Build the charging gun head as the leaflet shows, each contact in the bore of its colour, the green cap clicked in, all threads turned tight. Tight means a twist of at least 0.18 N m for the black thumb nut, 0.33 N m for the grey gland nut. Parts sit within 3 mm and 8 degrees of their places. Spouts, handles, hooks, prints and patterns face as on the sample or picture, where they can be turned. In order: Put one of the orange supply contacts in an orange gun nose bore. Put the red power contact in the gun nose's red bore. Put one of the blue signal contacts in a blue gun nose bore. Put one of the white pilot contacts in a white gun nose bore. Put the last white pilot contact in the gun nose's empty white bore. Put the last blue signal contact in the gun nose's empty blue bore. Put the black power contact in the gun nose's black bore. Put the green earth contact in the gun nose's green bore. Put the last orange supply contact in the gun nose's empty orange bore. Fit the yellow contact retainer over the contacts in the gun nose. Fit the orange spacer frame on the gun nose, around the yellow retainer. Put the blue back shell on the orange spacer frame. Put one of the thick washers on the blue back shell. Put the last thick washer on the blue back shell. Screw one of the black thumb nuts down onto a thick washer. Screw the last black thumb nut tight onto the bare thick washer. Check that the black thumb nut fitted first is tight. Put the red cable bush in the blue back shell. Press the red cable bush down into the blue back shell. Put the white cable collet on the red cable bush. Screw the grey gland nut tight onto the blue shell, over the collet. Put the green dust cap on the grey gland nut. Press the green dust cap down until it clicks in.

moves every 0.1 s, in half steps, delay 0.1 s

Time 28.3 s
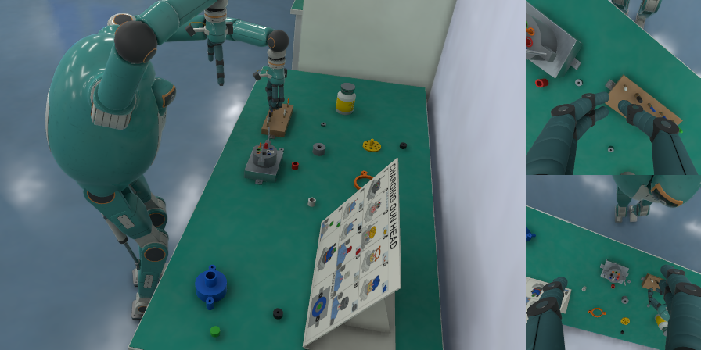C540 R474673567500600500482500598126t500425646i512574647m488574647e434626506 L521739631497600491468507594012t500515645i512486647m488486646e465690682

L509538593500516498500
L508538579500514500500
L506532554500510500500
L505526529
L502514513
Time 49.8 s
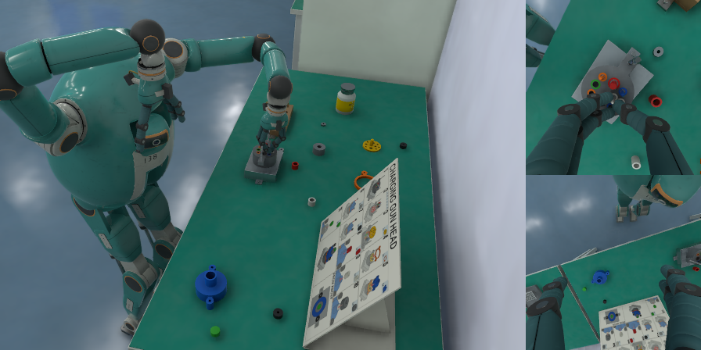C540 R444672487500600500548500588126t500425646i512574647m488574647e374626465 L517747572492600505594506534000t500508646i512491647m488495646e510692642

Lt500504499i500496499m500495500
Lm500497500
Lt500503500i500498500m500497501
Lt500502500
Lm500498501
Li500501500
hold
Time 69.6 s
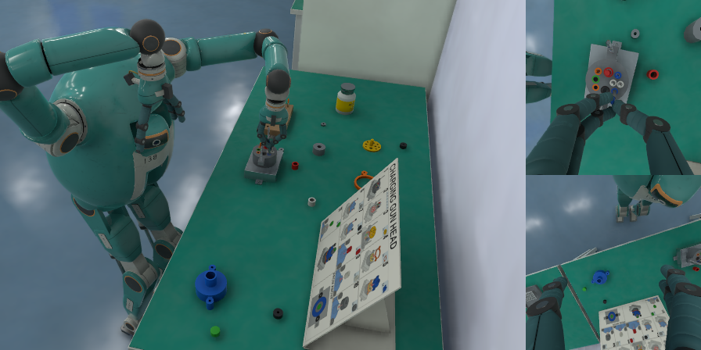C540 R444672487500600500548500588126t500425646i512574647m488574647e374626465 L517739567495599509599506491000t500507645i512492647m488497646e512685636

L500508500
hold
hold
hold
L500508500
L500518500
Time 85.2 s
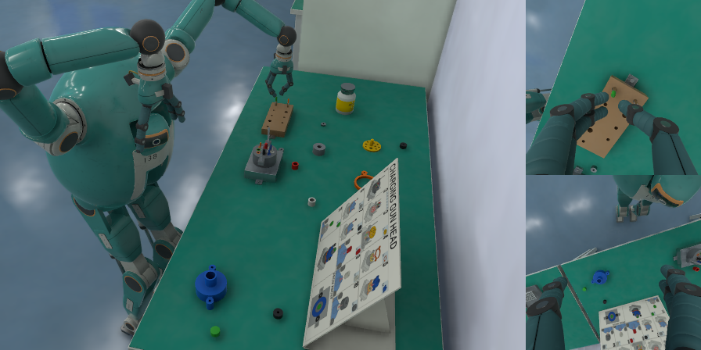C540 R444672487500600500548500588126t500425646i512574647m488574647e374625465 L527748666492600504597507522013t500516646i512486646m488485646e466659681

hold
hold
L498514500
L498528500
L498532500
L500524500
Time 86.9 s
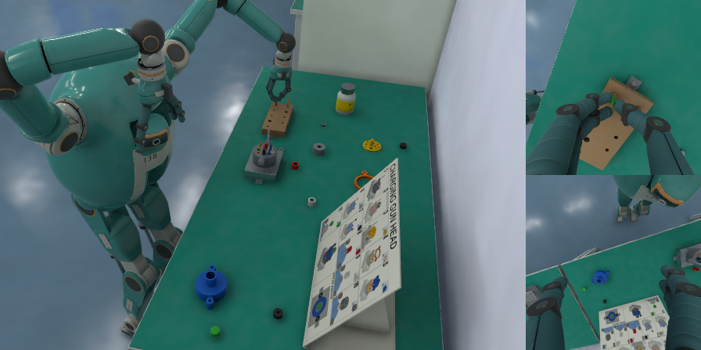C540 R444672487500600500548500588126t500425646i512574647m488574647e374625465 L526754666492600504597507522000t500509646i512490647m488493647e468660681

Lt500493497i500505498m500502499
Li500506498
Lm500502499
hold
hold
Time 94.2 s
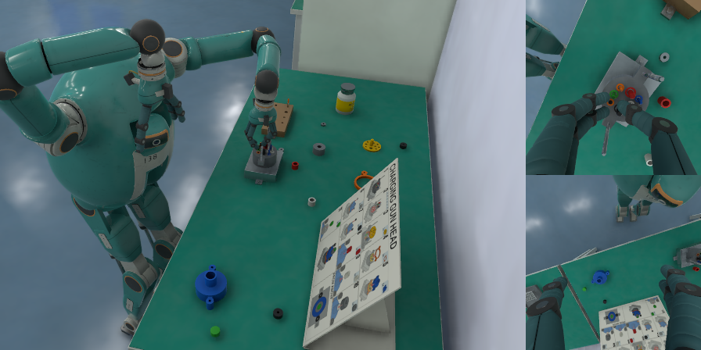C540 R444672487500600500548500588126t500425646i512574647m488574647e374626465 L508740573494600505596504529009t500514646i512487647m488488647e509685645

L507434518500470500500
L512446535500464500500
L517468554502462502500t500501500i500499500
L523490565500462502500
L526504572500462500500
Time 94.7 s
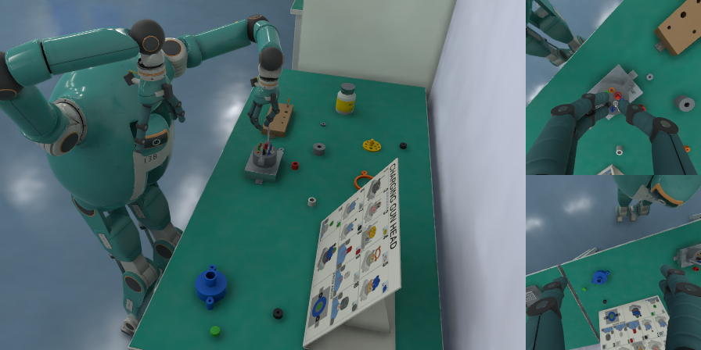C540 R444673487500600500548500588126t500425646i512574647m488574647e374626465 L513729586492600502579505561012t500515646i512486647m488486647e502678656

L524506571500464500500
L524506569500464500500
L524508571500464500500
L524508571500464500500
L524506571500462500500
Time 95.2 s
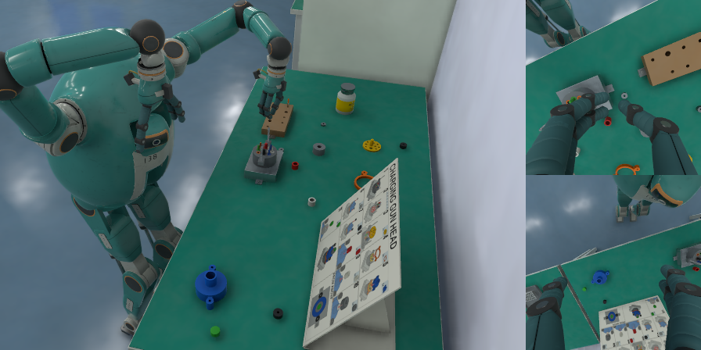C540 R444672487500600500548500588126t500425646i512574647m488574647e374626465 L518730603492600499557505582012t500515646i512486647m488486647e489671670

L524506571500462500500
L524506571500464500500
L524506571500464500500
L524506569500464500500
L524508571500464500500
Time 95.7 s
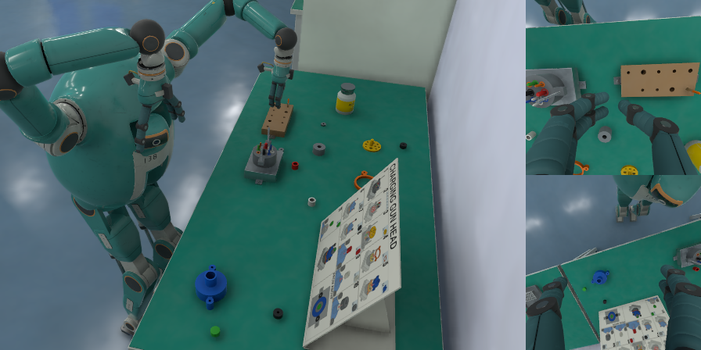C540 R444672487500600500548500588126t500425646i512574647m488574647e374626465 L525732623493600496525506597012t500515646i512486647m488486647e477664677

L524508571500462500500
L524510571500462500500
L524512569500464500500
L524514569500464500500
L524514571500462500500
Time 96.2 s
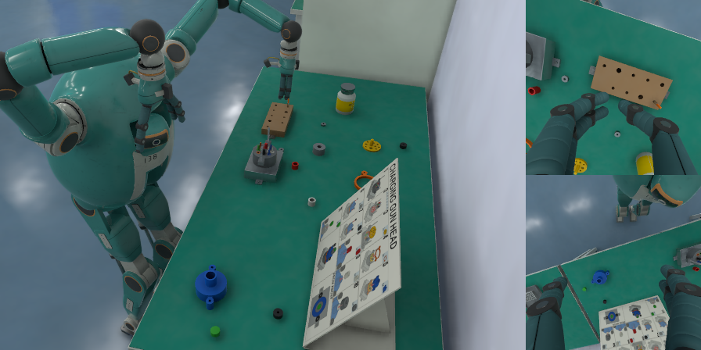C540 R444672487500600500548500588126t500425646i512574647m488574647e374626465 L531735642494600493491506599012t500515646i512486647m488486647e470659680

L524516569500462498500
L522520567500464498500
L522526567500464500500
L521532563500464500500
L517538552500466500500
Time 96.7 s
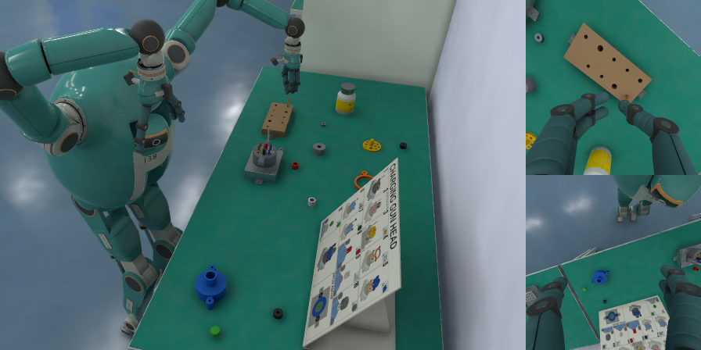C540 R444672487500600500548500588126t500425646i512574647m488574647e374626465 L537741660497600491457507590012t500515646i512486647m488486647e470659680

L511538539500472498500
L506532523500480498500
L502524511500488500500
L502514502500494500500
hold
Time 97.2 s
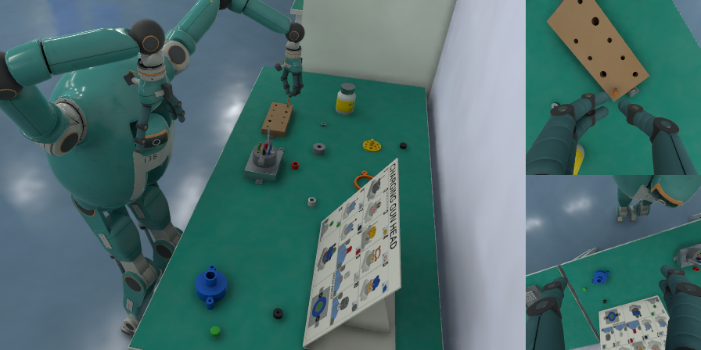C540 R444672487500600500548500588126t500425646i512574647m488574647e374626465 L539748666499600491443507582012t500515646i512486647m488486647e471661680

hold
hold
hold
L498514500
L498526500
L498528498
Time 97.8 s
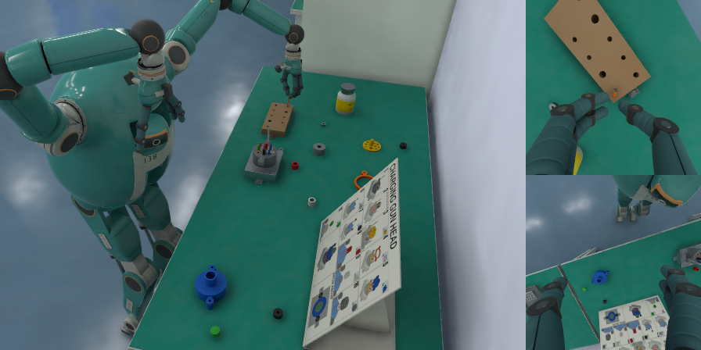C540 R444672487500600500548500588126t500425646i512574647m488574647e374626465 L539751666500600491443507582012t500515646i512486647m488486647e472662680

L500522500
L500514500
hold
hold
Lt500496500i500504500m500504500
Lt500495500i500505500m500505500
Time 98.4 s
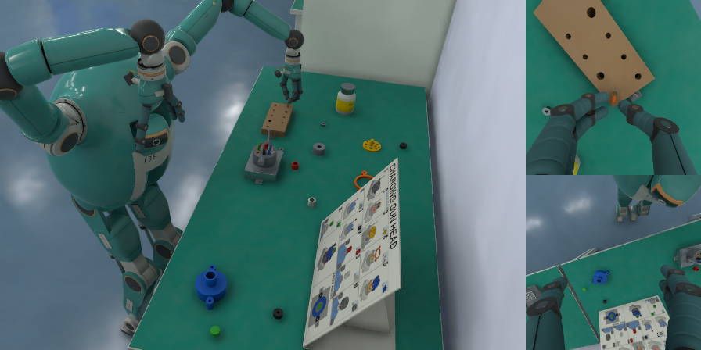C540 R444672487500600500548500588126t500425646i512574647m488574647e374626465 L539754666500600491443507582012t500515646i512486647m488486647e473663680

Lt500495500i500505500m500505500
Lt500495500i500505500m500505500
Lt500495500i500505500m500505500
Lt500495500i500505500m500505500
Lt500497499i500502499m500502499
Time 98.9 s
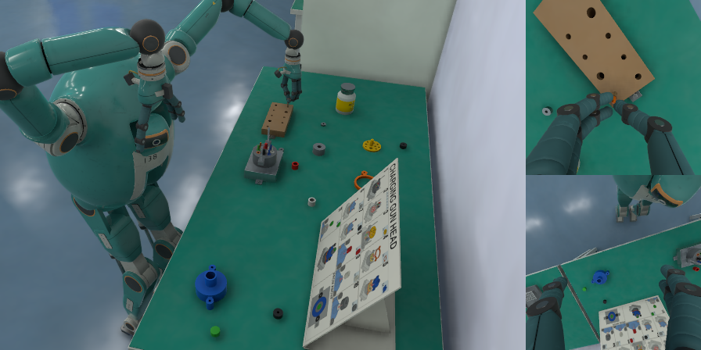C540 R444672487500600500548500588126t500425646i512574647m488574647e374626465 L539754666500600491443507582000t500508646i512492647m488494647e473663680

Lt500496497i500504497m500502498
hold
Lt500494498i500507498m500503499
Lt500495499m500503500
hold
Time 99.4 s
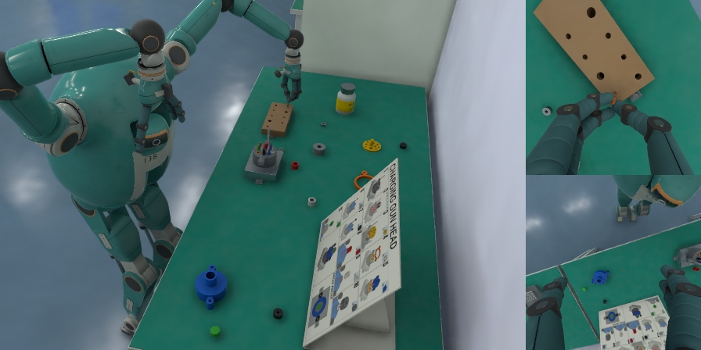C540 R444672487500600500548500588126t500425646i512574647m488574647e374626465 L539754666500600491443507582000t500507645i512492647m488496645e473663680

hold
L500486500
L500468500
L500444498500490500500
L503426496500478500500e479484506
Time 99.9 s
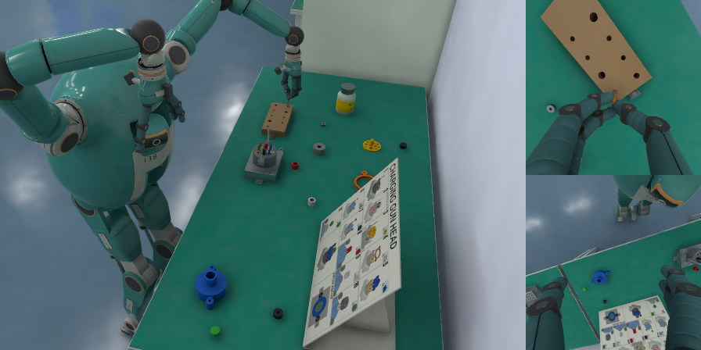C540 R444672487500600500548500588126t500425646i512574647m488574647e374626465 L539748666500600491440507580000t500507646i512493647m488497646e471661680

L511422484500470500500
L520424469500466500500
L521436451502462502500
L518446434500462502500
L510454425500462500500
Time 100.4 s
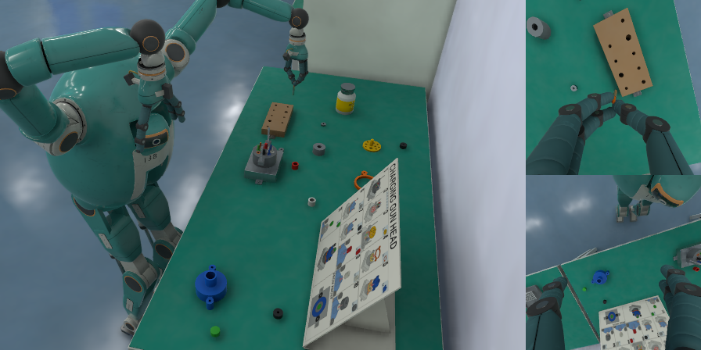C540 R444673487500600500548500588126t500425646i512574647m488574647e374625465 L543729656503600491418507557000t500507646i512493647m488497646e471660680

L498460420500462500500
L489466417500462500500
L481474415500462500500
L475480416500462502500
L470482417500460502500
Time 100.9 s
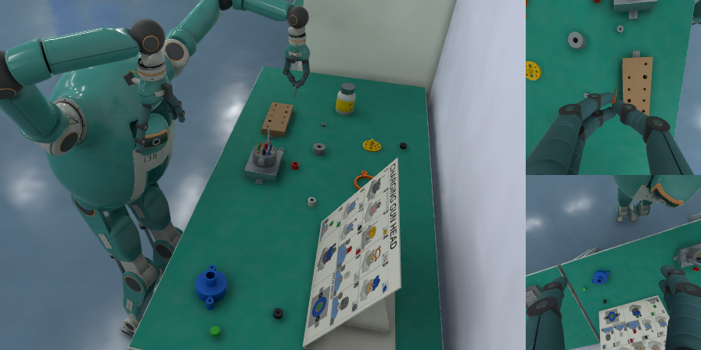C540 R444672487500600500548500588126t500425646i512574647m488574647e374625465 L540720634506600493404507525000t500507646i512493647m488497646e474662678

L464486418500460500500
L462490420500462500500
L458494419498462502500
L457496421498462500500
L456496421500460500500
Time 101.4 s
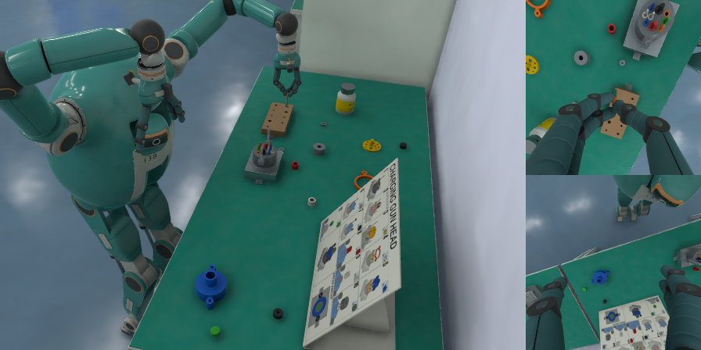C540 R444672487500600500548500588126t500425646i512574647m488574647e374625465 L529718611508600495401508490000t500507646i512493647m488497646e482666675

L455498423500460502500
L455498423500462502500
L453498422500462500500
L453500424500462500500e555518443
L453500424500460500500
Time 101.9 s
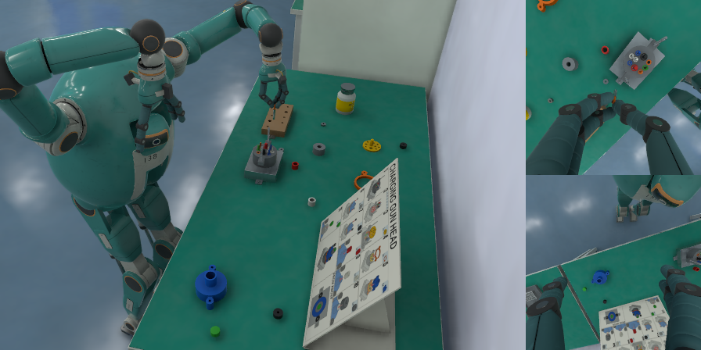C540 R444672488500600500548500588126t500425646i512574647m488574647e374626465 L517718591510600498410508456000t500507646i512493647m488497646e496672663

L453500422500460502500
L457504425500462502500
L462528438500462500500
L471552456500462500500
L486566477500464500500
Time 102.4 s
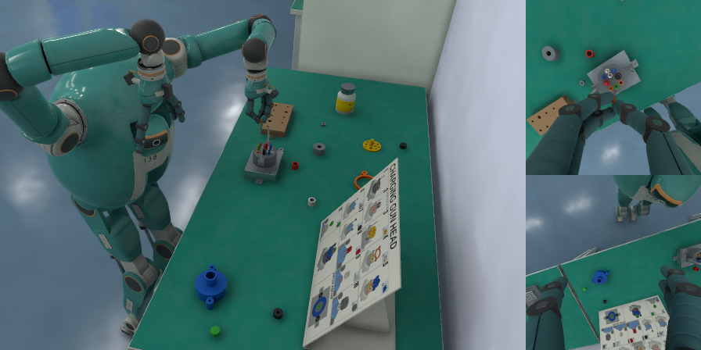C540 R444672487500600500548500588126t500425646i512574647m488574647e374626465 L506723573510600502431508428000t500507646i512493647m488497646e508678645

L495568493500470500500
L500556500500482500500
L500536500
L500518500
L500506500
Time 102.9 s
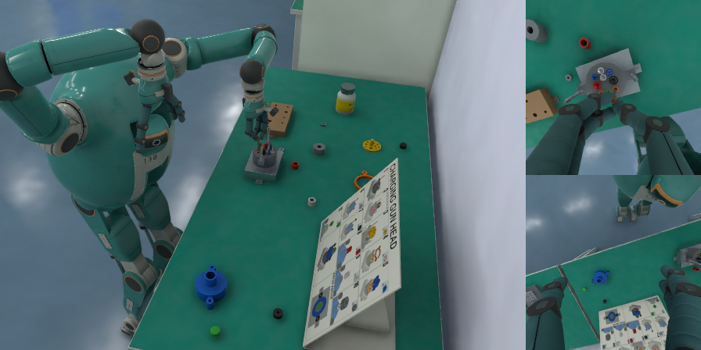C540 R444672487500600500548500588126t500425646i512574647m488574647e374626465 L506736572509600503443508418000t500507646i512493647m488497646e509684644

hold
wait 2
L500500500498500498500
L498502500497500495500
L498504502497500495500
L500504502
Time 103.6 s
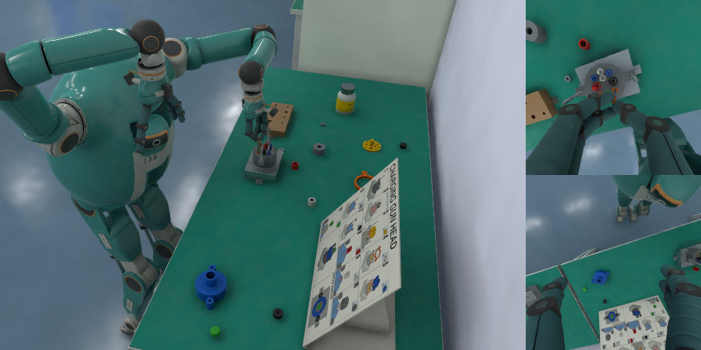C540 R444672487500600500548500588126t500425646i512574647m488574647e374626465 L506736572511599502443508418000t500507646i512493647m488497646e509684645

L502504500
L500504500
L500504500i500507497
L500504500
L500506500
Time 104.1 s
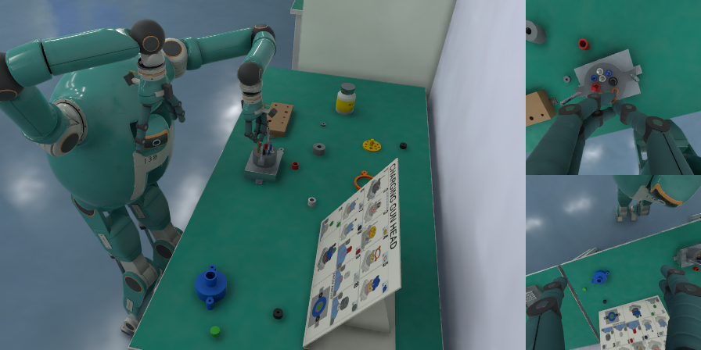C540 R444672487500600500548500588126t500425646i512574647m488574647e374626465 L506737572512599501443508418000t500507646i512493647m488497646e509685645

L500508500
L500510500
L500510500
L500508500
hold
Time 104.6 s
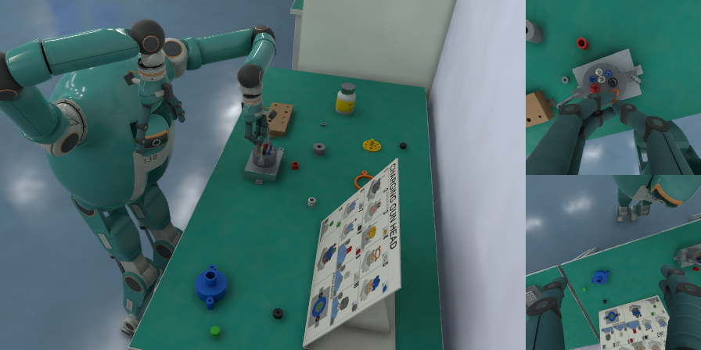C540 R444672487500600500548500588126t500425646i512574647m488574647e374626465 L506739572512599501443508418000t500507646i512493647m488497646e509686645

hold
hold
L500508500
L500518500
L500524500
L500524500
